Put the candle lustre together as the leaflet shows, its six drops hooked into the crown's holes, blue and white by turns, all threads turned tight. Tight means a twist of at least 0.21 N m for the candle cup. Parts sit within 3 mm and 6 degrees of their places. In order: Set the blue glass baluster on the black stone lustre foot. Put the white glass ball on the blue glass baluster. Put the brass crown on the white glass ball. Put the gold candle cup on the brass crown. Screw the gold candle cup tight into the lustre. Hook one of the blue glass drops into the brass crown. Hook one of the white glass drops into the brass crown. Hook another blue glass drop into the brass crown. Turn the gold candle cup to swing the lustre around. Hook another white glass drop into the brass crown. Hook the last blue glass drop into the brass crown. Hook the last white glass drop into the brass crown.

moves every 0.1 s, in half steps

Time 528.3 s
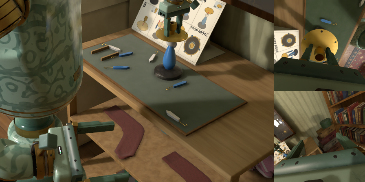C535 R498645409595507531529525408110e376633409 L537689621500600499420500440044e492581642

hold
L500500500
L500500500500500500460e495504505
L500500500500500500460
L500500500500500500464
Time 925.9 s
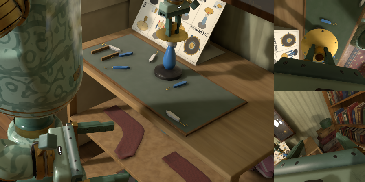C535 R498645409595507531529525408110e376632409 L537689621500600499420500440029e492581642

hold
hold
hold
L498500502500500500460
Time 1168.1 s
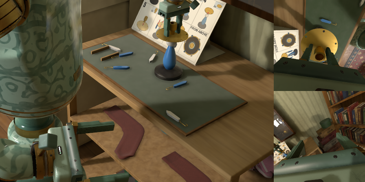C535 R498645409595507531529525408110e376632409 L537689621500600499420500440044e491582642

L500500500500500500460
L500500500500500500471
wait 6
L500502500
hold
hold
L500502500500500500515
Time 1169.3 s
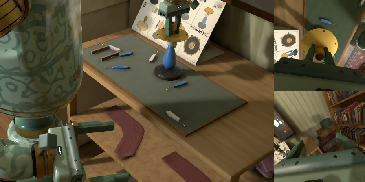C535 R498645409595507531529525408110e376632409 L537689621500600499420500440029e491582642

hold
L498500500
hold
hold
hold
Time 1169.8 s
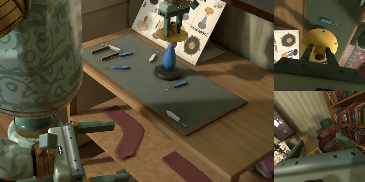C535 R498645409595507531529525408110e376632409 L537689621500600499420500440044e491582642

L500500500500500500460
L500500500500500500460
L500500502500500500467
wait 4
L500502500
hold
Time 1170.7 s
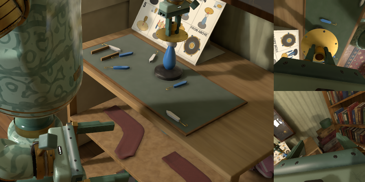C535 R498645409595507531529525408110e376632409 L537689621500600499420500440029e491582642

hold
L500502500500500500515
hold
L500500500
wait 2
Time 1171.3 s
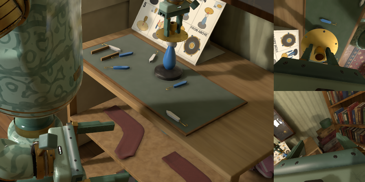C535 R498645409595507531529525408110e376632409 L537689621500600499420500440044e491582642

L500500500500500500460
L500500500500500500460
L500500500500500500471
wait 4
L500502500
hold
hold
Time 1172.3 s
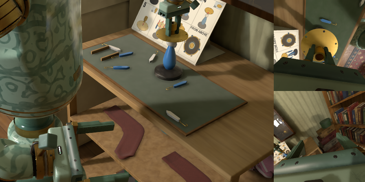C535 R498645409595507531529525408110e376632409 L537689621500600499420500440029e491582642

L500502500500500500515
hold
L500500500
hold
L498500500500500500460
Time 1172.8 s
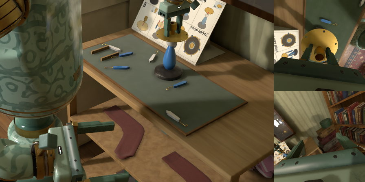C535 R498645409595507531529525408110e376632409 L537689621500600499420500440044e492582642

L498500500500500500460
L500500500500500500464
hold
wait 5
L498502500500500500515
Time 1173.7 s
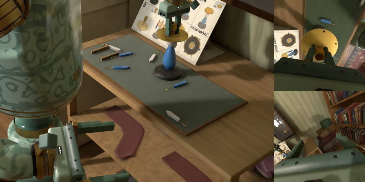C535 R498645409595507531529525408110e376632409 L537689621500600499420500440029e492582642

L498500502
hold
L500500500
hold
L500500500500500500460
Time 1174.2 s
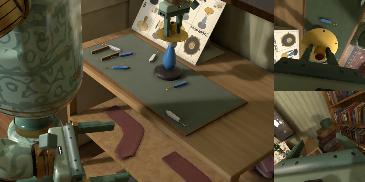C535 R498645409595507531529525408110e376632409 L537689621500600499420500440044e491582642

L500500500500500500460
L500500500500500500465
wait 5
L500502500
hold
hold
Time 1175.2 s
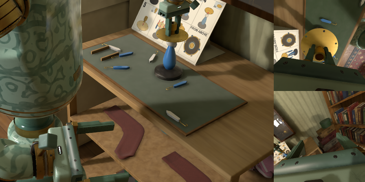C535 R498645409595507531529525408110e376632409 L537689621500600499420500440029e492582642

L500502500498500500515
L500500500
hold
hold
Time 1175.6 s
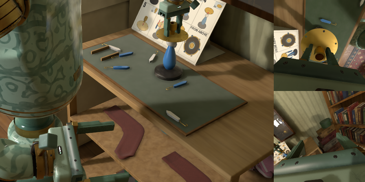C535 R498645409595507531529525408110e376632409 L537689621500600499420499440044e491582642

L500500500500500498460
L500500500500500500460
L500500500500500500471
hold
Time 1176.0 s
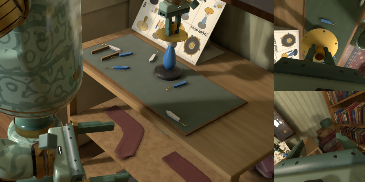C535 R498645409595507531529525408110e376632409 L537689621500600499420500440029e491582642

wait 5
L500502500
hold
hold
L500502500500500500515
L500500500
hold
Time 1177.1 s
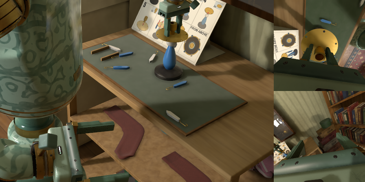C535 R498645409595507531529525408110e376632409 L537689621500600499420500440044e491582642

hold
L498500500500500500460
L498500500500500500460
L500500500500500500468
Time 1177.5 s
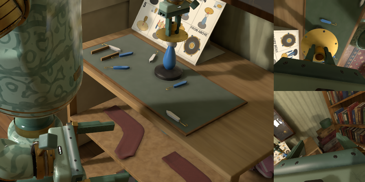C535 R498645409595507531529525408110e376632409 L537689621500600499420500440029e491582642

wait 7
L500502500
hold
hold
L500502500500500500515
hold
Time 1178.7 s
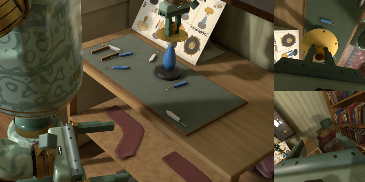C535 R498645409595507531529525408110e376632409 L537689621500600499420500440043e491582642

L498500500
hold
hold
L500500500
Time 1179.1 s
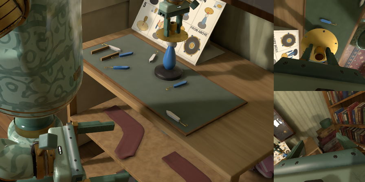C535 R498645409595507531529525408110e376632409 L537689621500600499420500440044e491582642

L500500500500500500460
L500500500500500500460
L500500500500500500470
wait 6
L500502500
hold
hold
hold
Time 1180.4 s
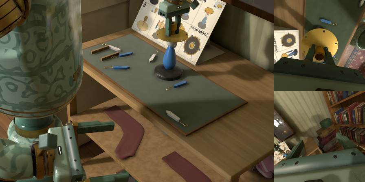C535 R498645409595507531529525408110e376632409 L537689621500600499420500440029e491582642

L500502500500500500515
L500500500
hold
hold
L498500500500500500460
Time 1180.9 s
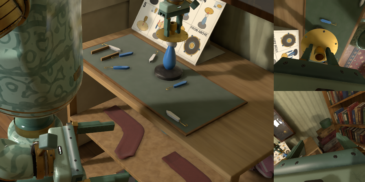C535 R498645409595507531529525408110e376632409 L537689621500600499420500440044e491582642

L500500500500500500460
L500500500500500500460
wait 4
L500502500
hold
hold
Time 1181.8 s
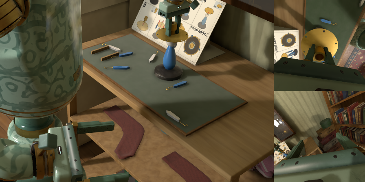C535 R498645409595507531529525408110e376632409 L537689621500600499420500440029e491582642

L500502500500500500515
hold
L500500502
hold
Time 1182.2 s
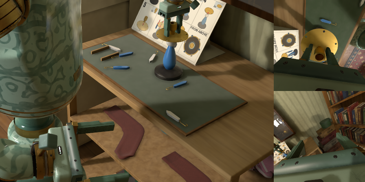C535 R498645409595507531529525408110e376632409 L537689621500600499420500440044e491582642

hold
L498500500500500500460
L498500500500500500460
L500500500500500500468
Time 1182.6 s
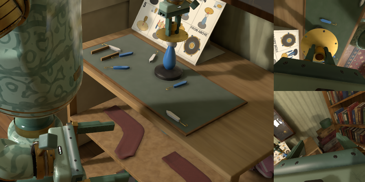C535 R498645409595507531529525408110e376632409 L537689621500600499420500440029e491582642

L500500500
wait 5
L500502500
hold
hold
L500502500500500500515
hold
L500500500
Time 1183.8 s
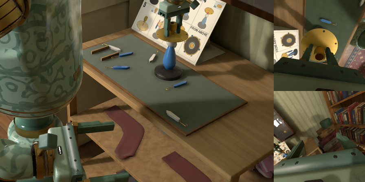C535 R498645409595507531529525408110e376632409 L537689621500600499420500440044e491582642

hold
hold
L500500500500500500460
L500500500500500500460
L500500500500500500470
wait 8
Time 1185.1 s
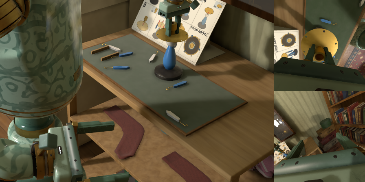C535 R498645409595507531529525408110e376632409 L537689621500600499420500440029e491581642

L500502500500500500515
L500500500
hold
hold
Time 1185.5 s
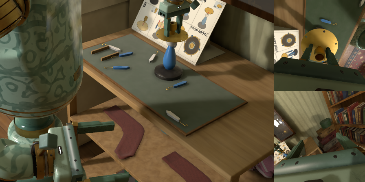C535 R498645409595507531529525408110e376632409 L537689621500600499420500440044e492581642

L498500500500500500460
L498500500500500500460
L500500500500500500471
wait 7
L500502500
hold
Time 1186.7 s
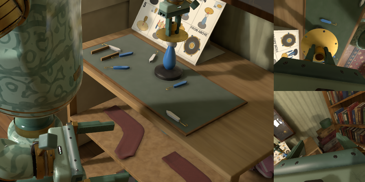C535 R498645409595507531529525408110e376632409 L537689621500600499420500440029e492581642

hold
L498502500500500500515
hold
L500500500
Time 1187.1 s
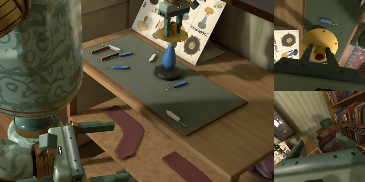C535 R498645409595507531529525408110e376632409 L537689621500600499420500440044e492581642

hold
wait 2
L500500502500500500460
L500500502500500500460
L498500500500500500468
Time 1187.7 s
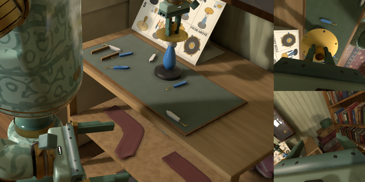C535 R498645409595507531529525408110e376632409 L537689621500600499420500440029e492581642

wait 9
L498502502
hold
hold
L498502500500500500515
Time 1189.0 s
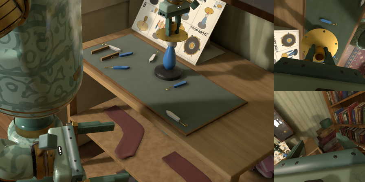C535 R498645409595507531529525408110e376632409 L537689621500600499420500440029e492581642

hold
L498500500
hold
L500500502500500500460
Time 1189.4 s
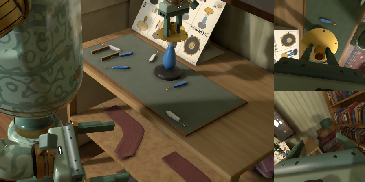C535 R498645409595507531529525408110e376632409 L537689621500600499420500440042e491581642

L500500502500500500460
L500500500498500500471
hold
hold
hold
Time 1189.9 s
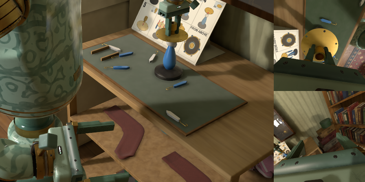C535 R498645409595507531529525408110e376632409 L537689622500600499420500440029e491582642

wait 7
L500502498
hold
hold
L500502500500500500515
hold
L500500500
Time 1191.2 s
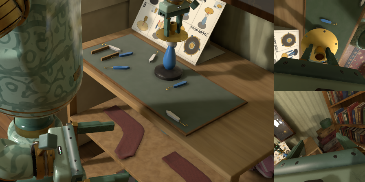C535 R498645409595507531529525408110e376632409 L537689622500600499420500440044e491581642

hold
hold
L500500500500500500460
L500500500500500500460
L500500500500500500471
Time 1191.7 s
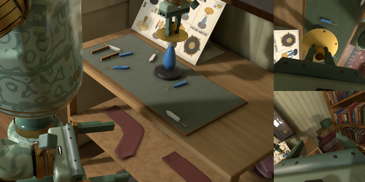C535 R498645409595507531529525408110e376632409 L537689621500600499420500440029e491581642

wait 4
L500502500
hold
hold
L500502500500500500515
hold
hold
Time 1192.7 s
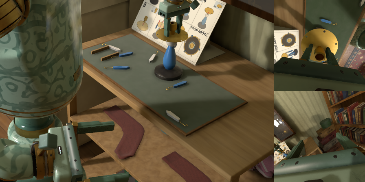C535 R498645409595507531529525408110e376632409 L537689621500600499420500440044e492581642

hold
L498500500500500500460
L498500500500500500460
L500500500500500500471
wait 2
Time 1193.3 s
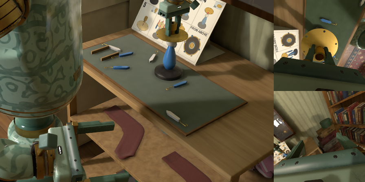C535 R498645409595507531529525408110e376632409 L537689621500600499420500440029e492581642

hold
hold
L500502500
hold
hold
L500502500500500500515
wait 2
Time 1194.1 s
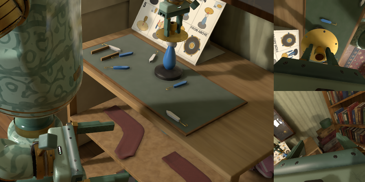C535 R498645409595507531529525408110e376632409 L537689621500600500420500440044e492581642

hold
L498500500498500500460
L498500500498500500460
L500502500500500500471
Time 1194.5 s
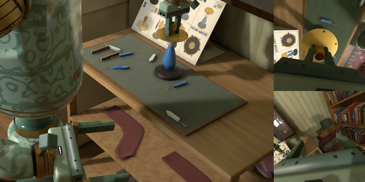C535 R498645409595507531529525408110e376632409 L537689621500600499420499440029e491581642

hold
hold
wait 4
L500502500500500500515
hold
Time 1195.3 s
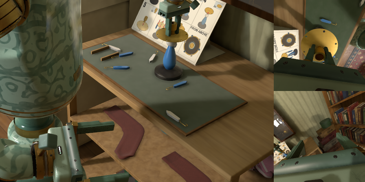C535 R498645409595507531529525408110e376632409 L537689621500600499420500440031e492581642

L500500500
hold
L500500500500500500460
L500500500500500500460
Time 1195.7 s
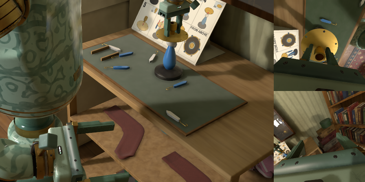C535 R498645409595507531529525408110e376632409 L537689621500600499420500440030e492581642

L500500500500500500460
L498500500500500500490
L498500500500500500490
L500500500500500500490
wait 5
L498502500
hold
hold
L498502500500500500515
hold
